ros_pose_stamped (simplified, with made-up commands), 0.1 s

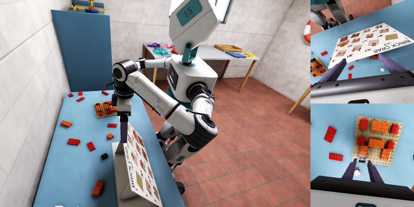R 478 -156 820, 0 0 -100, 31 -95 0, 42. L 420 339 1070, 0 0 -100, 0 100 0, 128. Base. Camera 407 799 1533, -18 -80 -58, -98 14 12
right_pose: {position: {x: 0.4780, y: -0.1561, z: 0.8204}, orientation: {x: 0.988, y: 0.155, z: 0.002, w: 0.000}}
right_gripper: {position: 0.0424}
left_pose: {position: {x: 0.4201, y: 0.3390, z: 1.0701}, orientation: {x: 0.000, y: 1.000, z: 0.000, w: 0.001}}
left_gripper: {position: 0.1280}
base: {forward: 0.0000, left: 0.0000, turn_left: 0.000}

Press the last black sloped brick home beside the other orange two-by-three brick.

right_pose: {position: {x: 0.4779, y: -0.1563, z: 0.8383}, orientation: {x: 0.988, y: 0.155, z: 0.001, w: 0.001}}
left_pose: {position: {x: 0.4200, y: 0.3390, z: 1.0699}, orientation: {x: -0.001, y: 1.000, z: 0.000, w: 0.001}}
